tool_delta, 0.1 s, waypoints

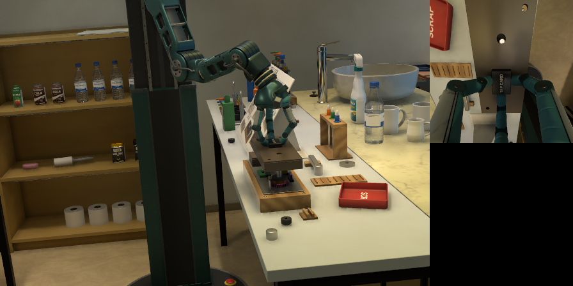R 133 404 1495, 0 100 0, -90 0 43, 34, tips 0 -26 151, 23 13 152, -20 11 152. Base. Camera 1373, -2 26 97, 100 7 0

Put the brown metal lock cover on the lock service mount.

R498503503501501500485t501521490i478476483m513495494 B499500500
